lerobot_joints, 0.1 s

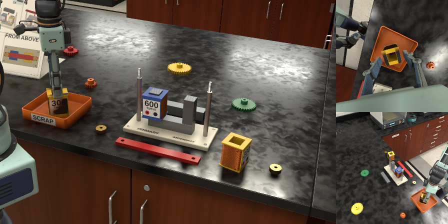R joints -32 27 12 114 -9 39 74, 360 295 94, 1 0 -100, 40 92 0, 74. Torso joints 441. Base. Camera -178 -747 649, 60 64 -48, 74 -67 5
{"j1.pos": -31.8, "j2.pos": 27.2, "j3.pos": 12.3, "j4.pos": 113.9, "j5.pos": -9.4, "j6.pos": 39.5, "j7.pos": 73.6, "grip.pos": 54, "t1.pos": 441.1, "forward.pos": 0.0, "left.pos": 0.0, "turn_left.pos": 0.0}

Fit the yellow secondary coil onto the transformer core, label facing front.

{"j1.pos": -28.8, "j2.pos": 23.1, "j3.pos": 13.6, "j4.pos": 113.0, "j5.pos": -7.6, "j6.pos": 44.6, "j7.pos": 68.8, "grip.pos": 54, "t1.pos": 441.1, "forward.pos": -0.1, "left.pos": -0.1, "turn_left.pos": 0.0}
